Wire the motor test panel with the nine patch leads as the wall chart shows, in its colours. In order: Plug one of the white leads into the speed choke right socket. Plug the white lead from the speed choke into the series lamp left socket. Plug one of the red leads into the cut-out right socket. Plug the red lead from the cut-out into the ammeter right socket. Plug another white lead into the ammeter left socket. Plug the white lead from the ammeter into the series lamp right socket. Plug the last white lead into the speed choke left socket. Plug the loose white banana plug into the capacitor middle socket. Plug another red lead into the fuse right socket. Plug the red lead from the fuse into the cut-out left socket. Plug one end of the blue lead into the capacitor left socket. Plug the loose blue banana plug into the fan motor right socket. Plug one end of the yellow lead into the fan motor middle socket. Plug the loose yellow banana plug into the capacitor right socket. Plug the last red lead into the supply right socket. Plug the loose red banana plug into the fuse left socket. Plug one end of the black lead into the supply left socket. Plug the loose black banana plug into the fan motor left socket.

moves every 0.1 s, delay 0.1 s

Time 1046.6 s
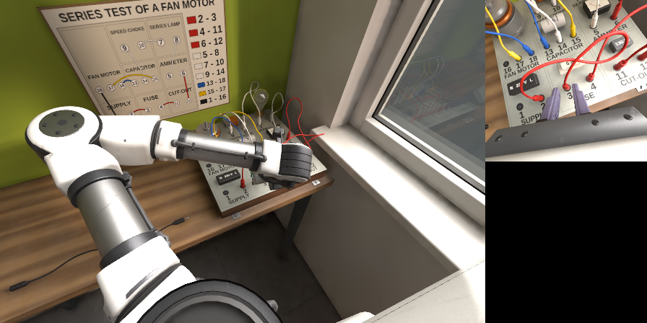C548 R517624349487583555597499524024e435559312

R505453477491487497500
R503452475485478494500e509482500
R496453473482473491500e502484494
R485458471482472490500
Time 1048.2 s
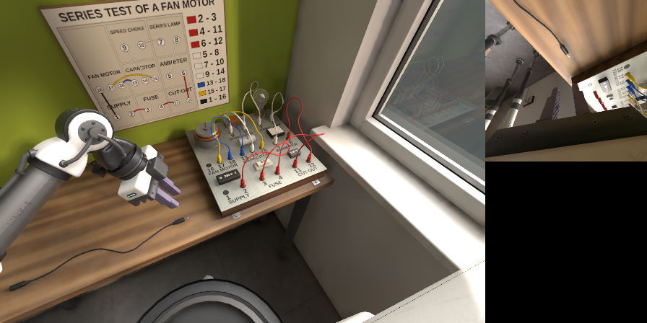C548 R460612319544589505488500599024e404587239

R469534494504478486500
R481533496504484490500
R491526498502492495500
R497518500
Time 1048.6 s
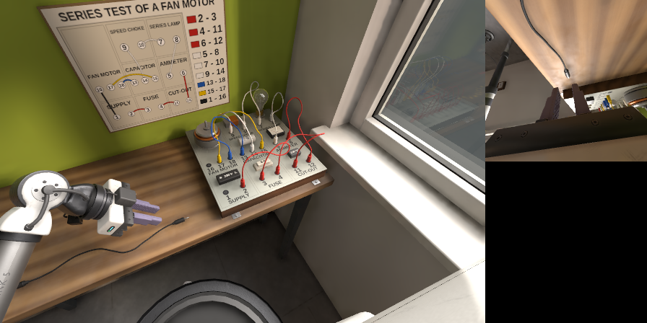C548 R448626317557578525460500592024e413608218

R500509500
R500503500
hold
hold
R507503504502499497500
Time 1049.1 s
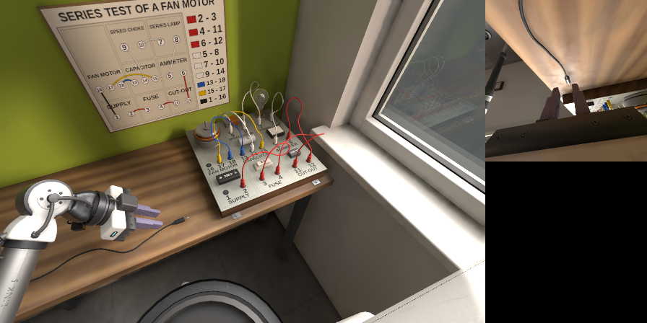C548 R448629317557578525460500591024e415611216

R514506508504499494500
R520512511505500490500e510522501
R522517512506500488500
R517519509505499490500
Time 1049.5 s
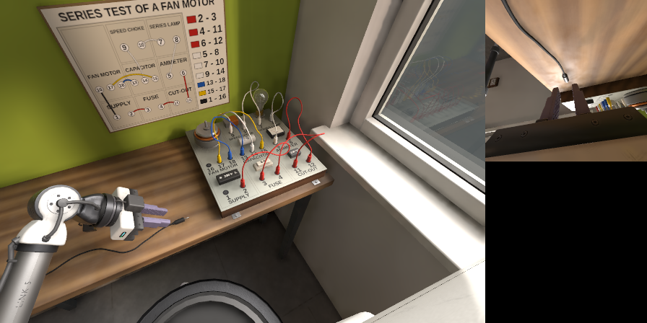C548 R453632320563572529459500591024e417617217

R509517505503499494500
R503515502
R500512500
R500507499
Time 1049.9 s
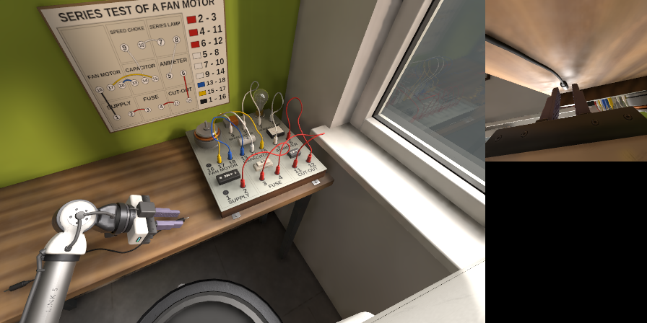C548 R458639323570564532458500591024e423626216

hold
R500503500
hold
R500503500500501500476
hold
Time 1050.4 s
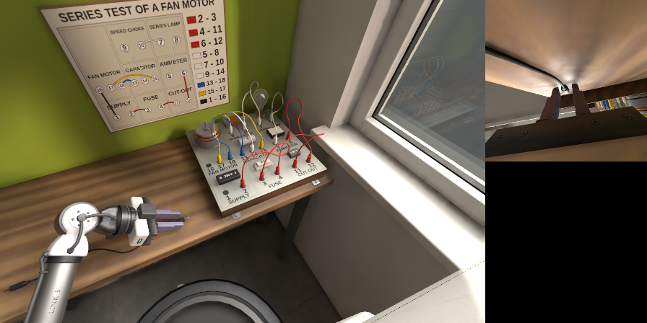C548 R458640323570563533458500591024e423627216

hold
hold
hold
hold
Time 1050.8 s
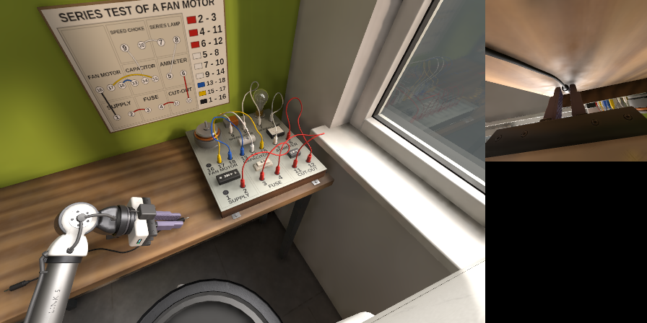C548 R458640322571563532459500591012e423627216

hold
hold
R500493502499501502500
R500483502499503503500
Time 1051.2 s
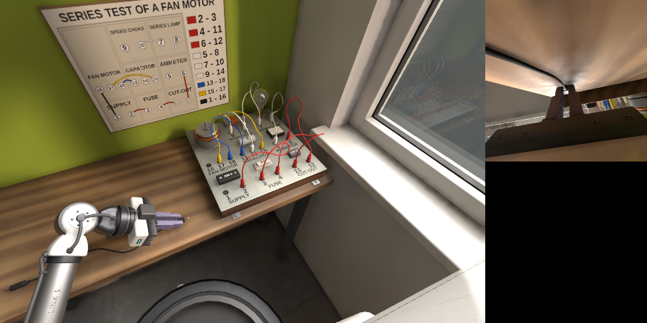C548 R458640322571563532459500591011e423627216

R502480502498512507500
R503482502497521511500
R505484503497527514500
R506483503498530516500e474458550
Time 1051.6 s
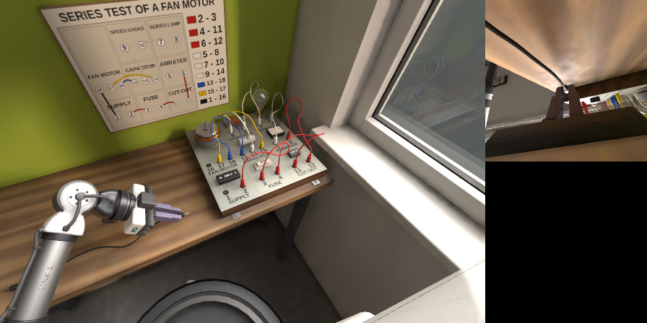C548 R459633323568571518475499597011e415618225

R508483504499531517500e479457551
R508483504501531517500e485457548
R508484505504531516500e489450541
R509484505505531516500e492442535
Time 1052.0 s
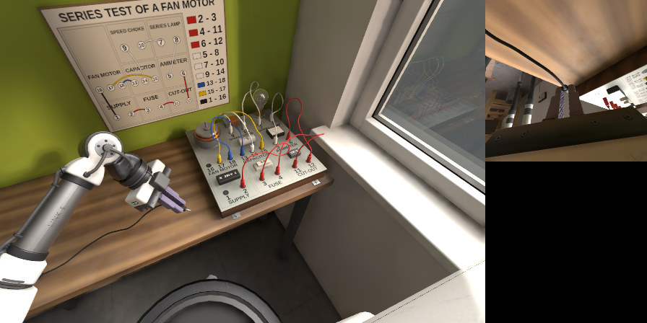C548 R462626325550586490520499598011e406600247

R510485505507531515500e498447533
R510485505509531514500e502458527
R510485505511531513500e504459520
R510486505512531512500e505465516
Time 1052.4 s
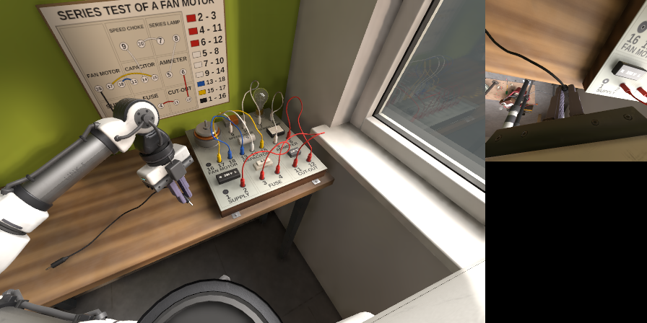C548 R466619327522596483563499578011e405577261

R511487505513531510500e504479511
R512487507514531508500e503490508
R512488507515531506500e502497504
R513489507516532505500e499504499
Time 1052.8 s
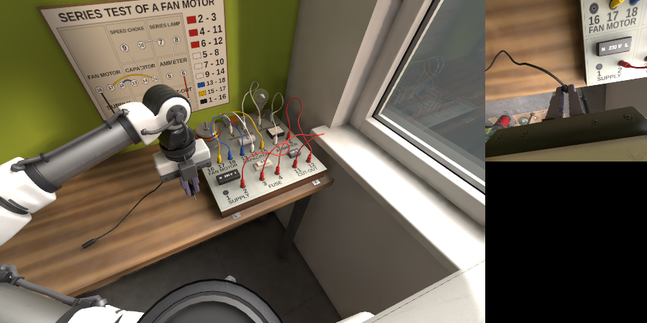C548 R471613329502600497591499541011e406567266

R514491508516532503500e497509495
R515494509516531501500e496516492
R516499509517531498500e497526488
R516503509517531496500
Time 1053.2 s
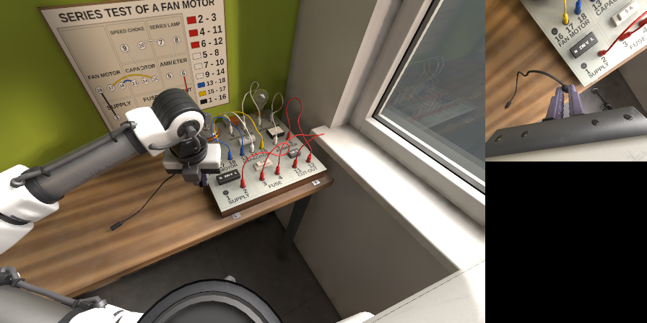C548 R477610332501598521600500494011e406571265

R514507509516531495500
R512511508515531494500
R511514507514532491500e504554472
R510515506513531490500e508553473
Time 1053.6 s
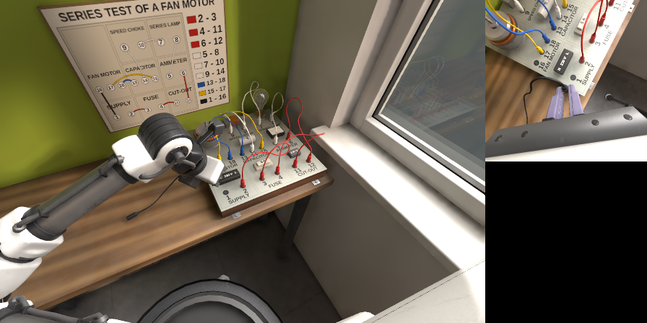C548 R483612336523589539587500450011e405589257

R509514505511527490500e511547480
R508515505509522491500e512539487
R507516505505514495500
R506515505
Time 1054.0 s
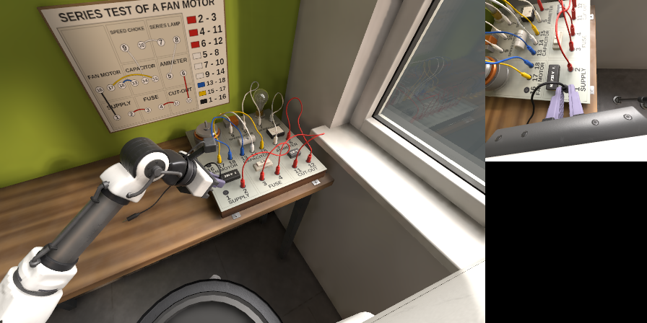C548 R487619339551577538560500420011e409609248

R504510502
hold
hold
hold
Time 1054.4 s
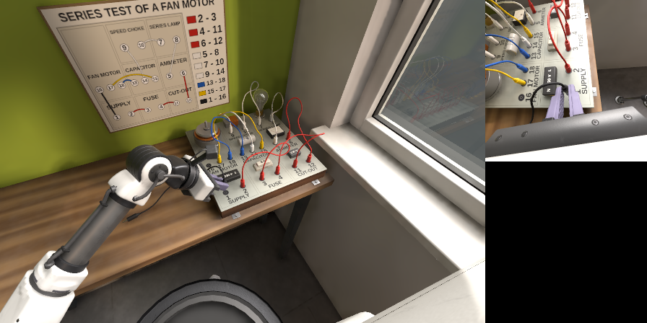C548 R489623340554576537557500418011e410613248

R501503500
R501507499500500499500
R501507499
R500506500
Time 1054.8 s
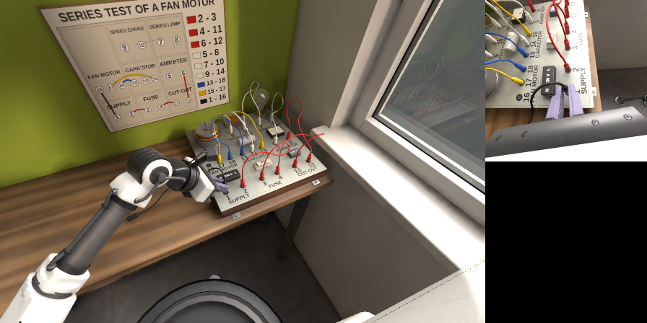C548 R489625339554575537557500418011e411614247

R500506500
R500507500
hold
hold
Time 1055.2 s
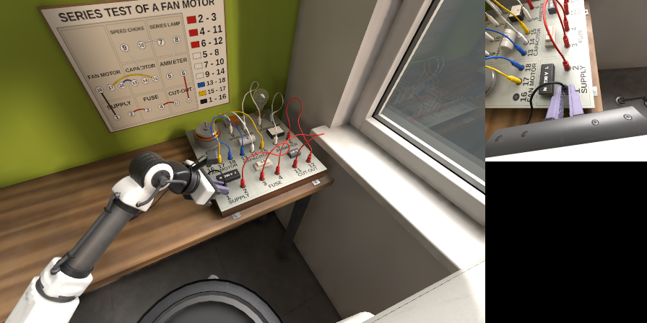C548 R489627340554575537557500418011e411616246

R500502500
hold
R500503500
R500507500
R500511500
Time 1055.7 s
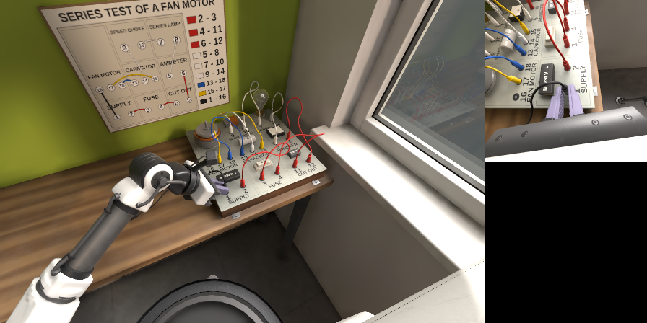C548 R489627340555575537557500418011e411616246

R500514500
R500515500
R500515500
R500510500
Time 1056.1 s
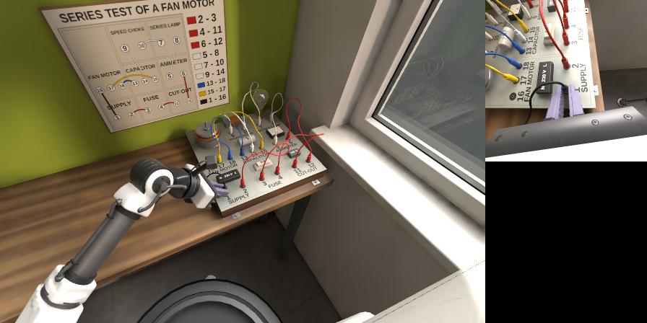C548 R489630340555574539557501418011e413619244

R500504500
R500499500
R500497500
hold
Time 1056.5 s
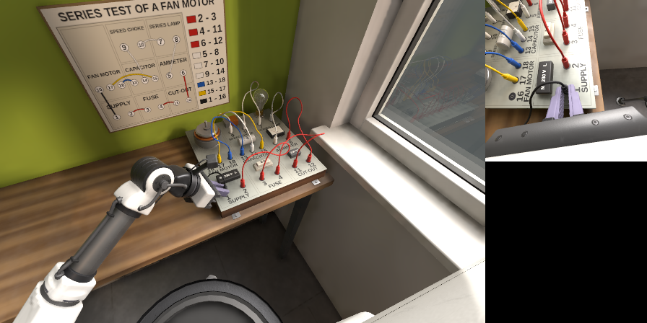C548 R489630339554575537557500418011e412618245

hold
R500497500500500500513
hold
hold
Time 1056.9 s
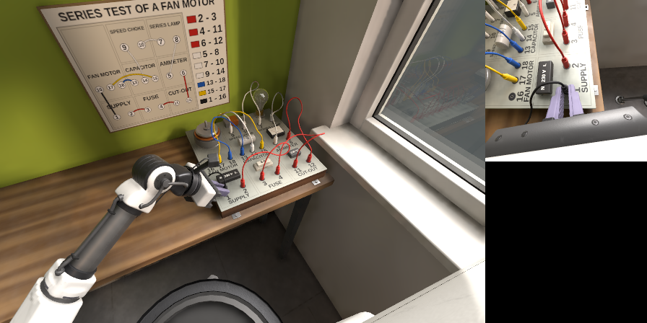C548 R489630339554576536556500417011e412617246

hold
R499500499
R494493496
R488484492
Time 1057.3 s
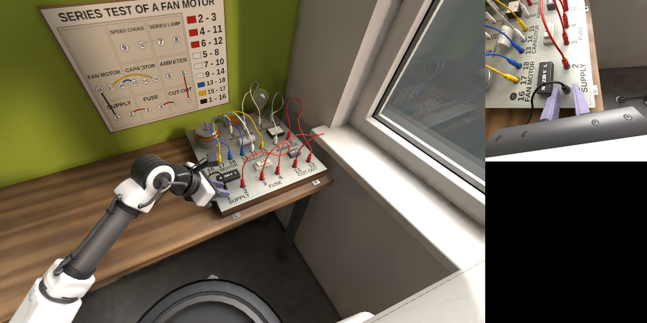C548 R489629339554576536556499417024e412617246

R481474487e494486485
R475469485499500501500e492478484
R469472486492498510500
R463479488485496520500
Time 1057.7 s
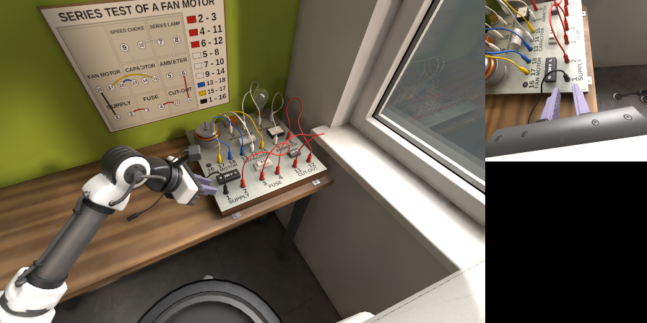C548 R479617334552578536557499418024e409611240

R460488492481496525500
R457495494480495526500e492433525
R456502496479495526500
R456506498479495525500e504437528
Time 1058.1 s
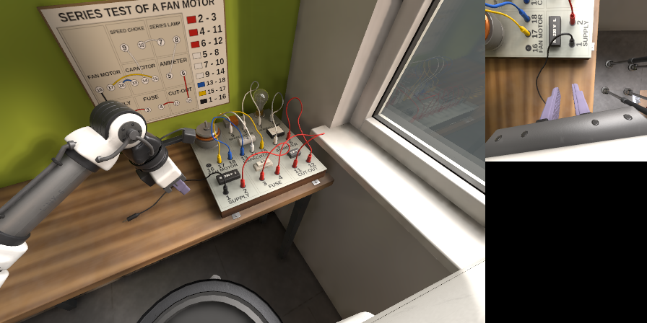C548 R462613331518597514563499422024e404584248

R457511500478495525500e509435530
R458513500478495525500e517434536
R458515501477495524500e519453542
R459515501478495523500e518476545
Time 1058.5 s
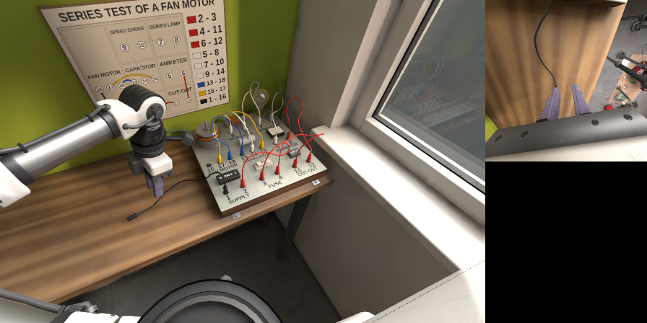C548 R443618331481596481568499427024e407557261

R465517501481496520500
R472518501485497516500e513497534
R482518500491499509500e511494522
R491516500e505497509
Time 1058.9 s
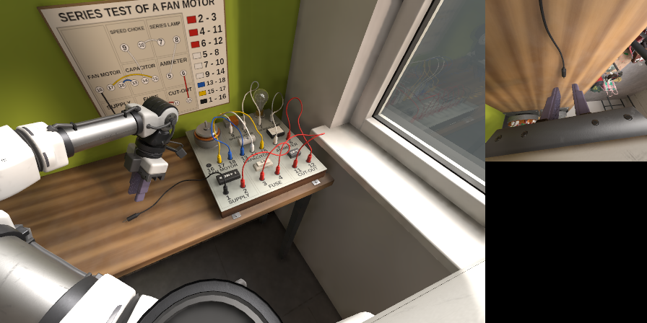C548 R429625331459580456573500431024e414551278

R497510500500500500500
hold
hold
hold
hold
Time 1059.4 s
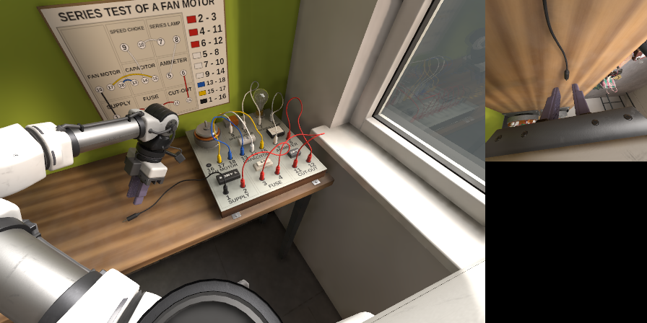C548 R428628331458579455573500431024e415550280

R497505495498503502500
R493510490495507505500
R491516487492511508500
R491520487491513510500
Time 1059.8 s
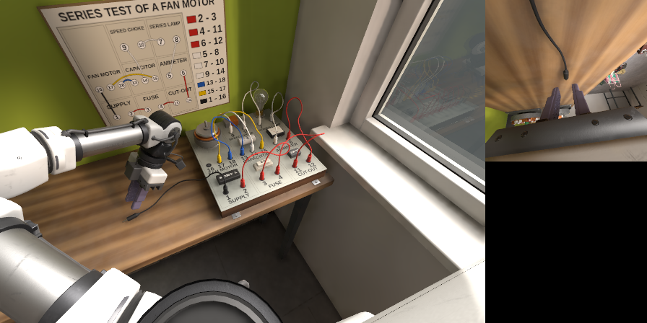C548 R426631328451575455568500427024e415550281

R494520491494511508500
R497517496497507505500
R499514498498503502500e502506508
R500512500
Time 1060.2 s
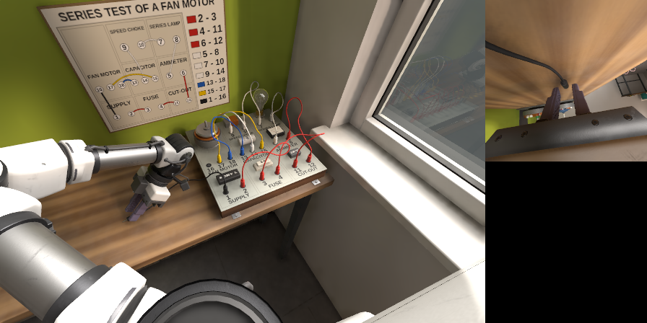C548 R424639325438565457557500418024e416554285

hold
R500503500
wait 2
R500503500500500499477
hold
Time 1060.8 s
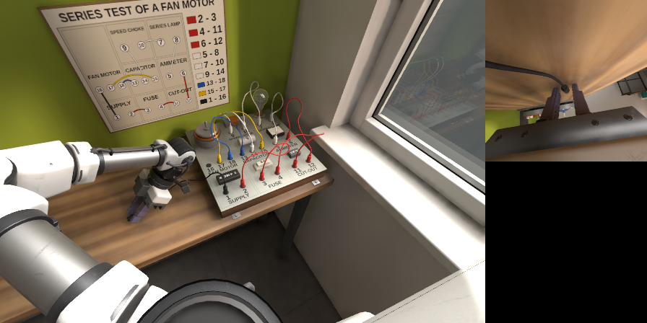C548 R423641325437565456557500418024e416555287

hold
hold
hold
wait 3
R505495502
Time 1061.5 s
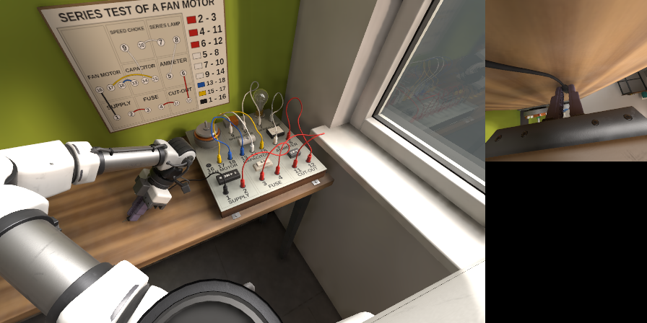C548 R423641325437565457557500418011e417555287

R511486507502500497500
R517477513507500491500
R521473517512500483500
R526470521516500477500e491486469
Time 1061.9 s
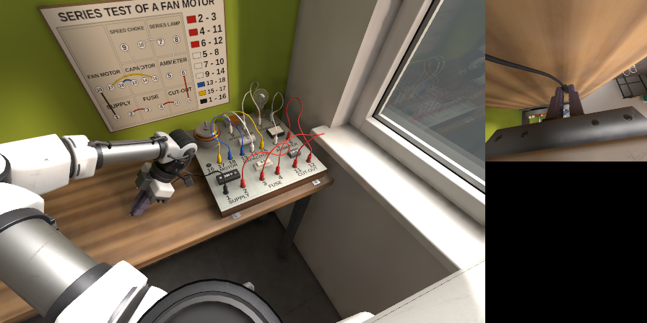C548 R428636328442570460557500418011e417552285

R530470525518500474500e490492468
R532470527519500473500e489502470
R532472528519500473500e488511474
R533473529519500473500e488519479
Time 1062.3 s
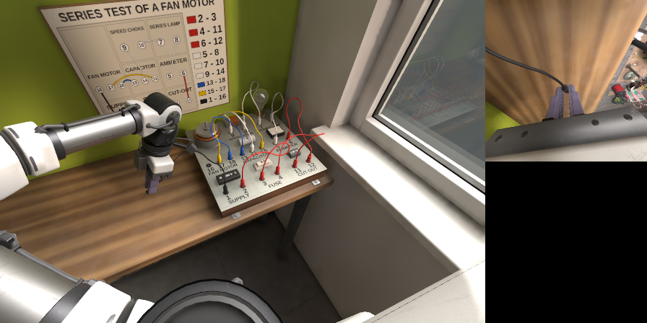C548 R440623338472594481557500418011e412549272

R534475530519500473500e488526483
R536480531519500473500e489532488
R537487532519500473500e490539492
R538500532519500472500e491552494
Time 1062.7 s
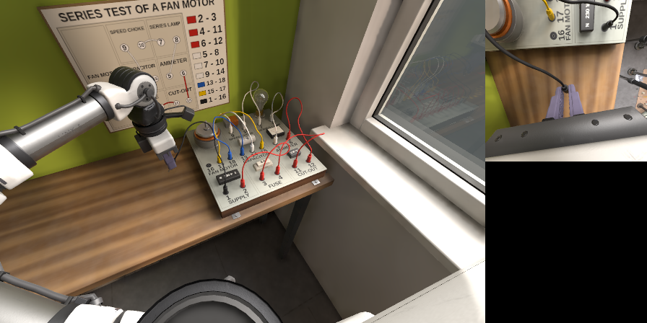C548 R455612351511599508556500417011e408559265

R536513530519500473500e493560495
R530523524516500477500e497560492
R522528516513500482500
R514526510507500490500
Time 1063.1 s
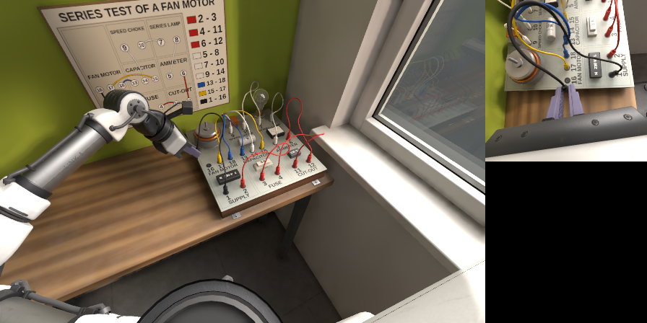C548 R470615363547583531556500417011e405582263

R509519506
R505510503
R501504500500500500500
hold
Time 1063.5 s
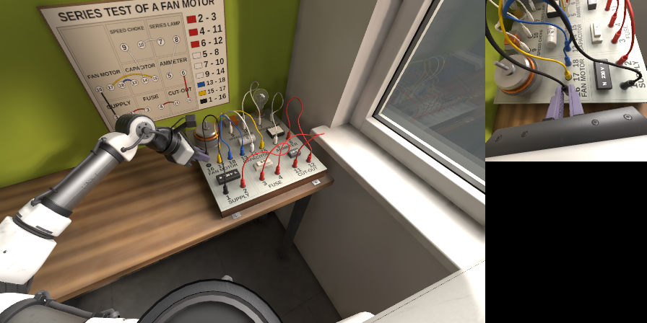C548 R474623366554576536556500417011e406592262

hold
hold
R501503500
R501506499
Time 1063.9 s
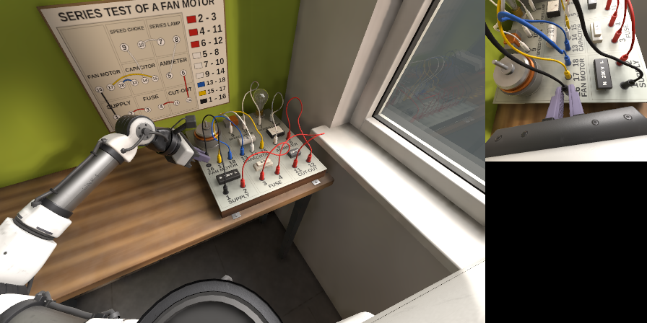C548 R474623366554576536556500417011e406593262

R501506499
R500505500
R500506500
R500507500
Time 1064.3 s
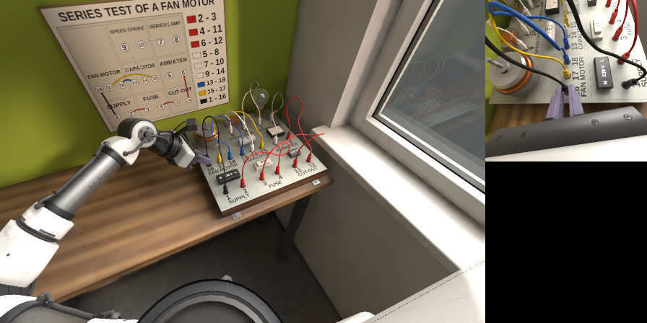C548 R474625366554576536556500417011e406594262

R500505500
hold
hold
R500508500
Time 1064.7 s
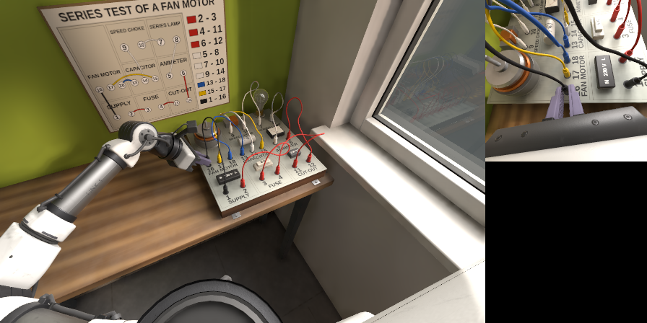C548 R474627366554576537557500418011e406595262

R500512500e500502499
R500514500e500501499
R500516500
R500516500
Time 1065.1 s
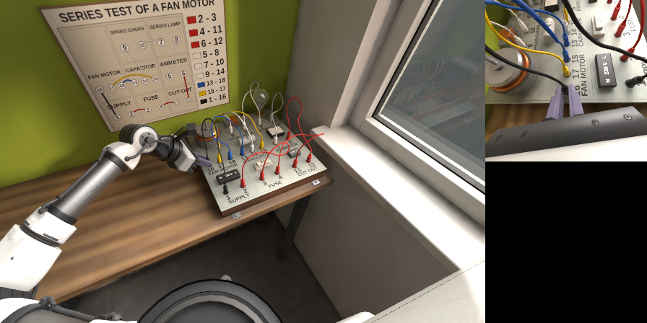C548 R474629366555575538557500418011e406596261

R500511500
R500506500
R500500500
R500499500
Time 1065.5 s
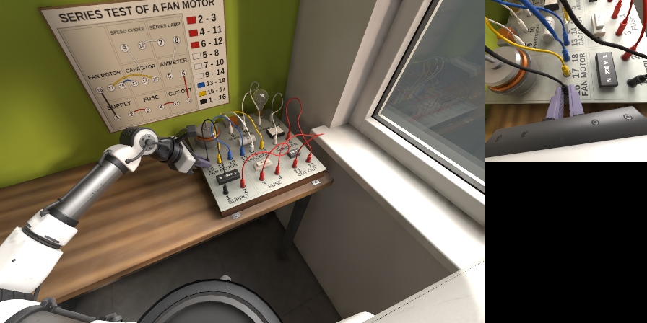C548 R474630366555575538557500418011e406597261

hold
hold
R500499499500500500513
hold
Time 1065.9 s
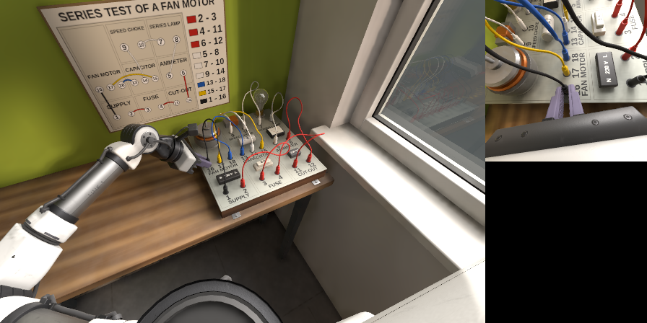C548 R474629366554576537557500418011e406596261

hold
hold
hold
hold
R500500500
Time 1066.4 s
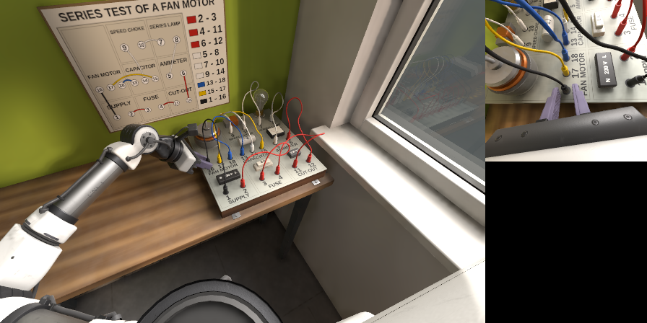C548 R474629366554576537557500418024e406596261

R496494497
R490485493
R484476489
R480470486e496486484
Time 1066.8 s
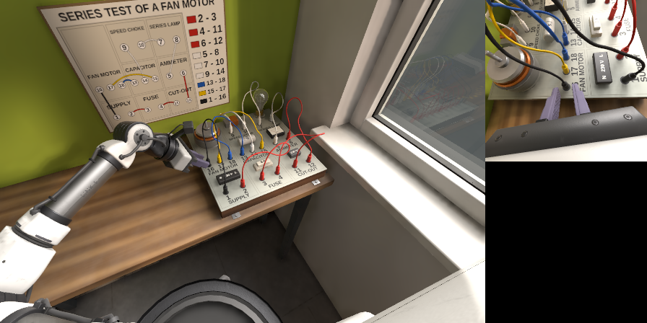C548 R471625364554576537556500417024e406595259

R475466483e495483478
R470465479
R466468476
R463472475e499492472
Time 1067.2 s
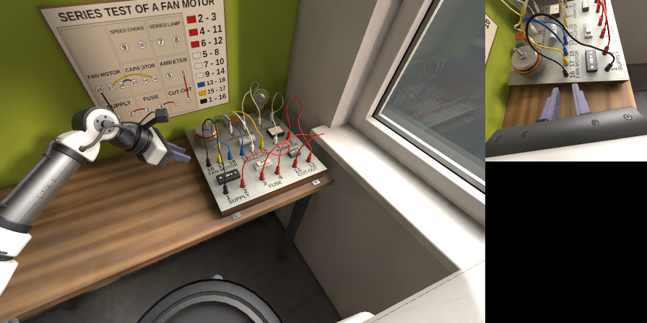C548 R460610356554576537557500418024e404588251

R465478476e500492475
R470483479e501496479
R477489484e501498485
R484494489e501499490
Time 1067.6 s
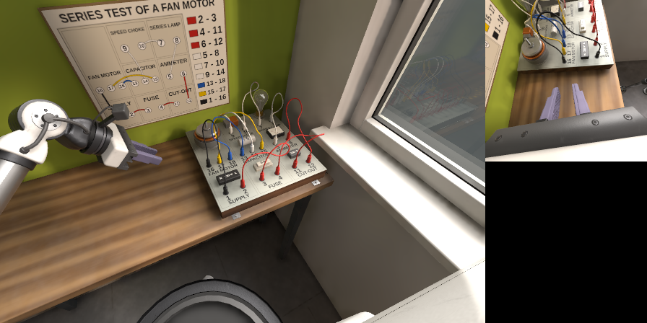C548 R446602346554576537557500418024e404587240

R491497494e500498494
Re500499499
hold
hold
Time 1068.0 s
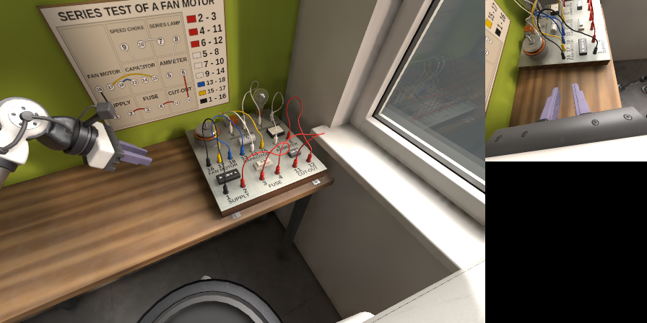C548 R442600344554576537557500417024e404586236

hold
hold
hold
hold
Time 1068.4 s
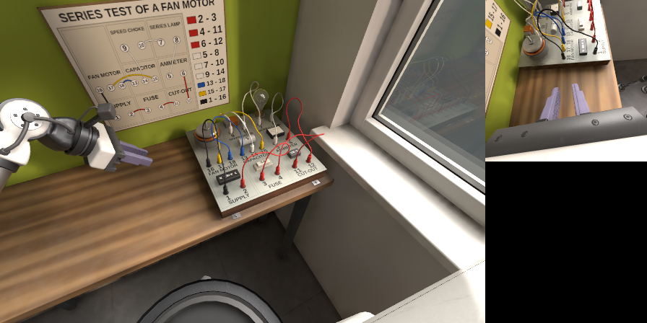C548 R442600344554576537556500417024e404586237

hold
hold
hold
hold
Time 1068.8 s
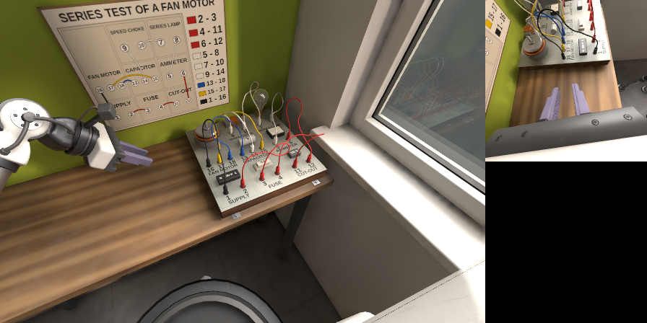C548 R442600344554576537556500417024e404586237

done
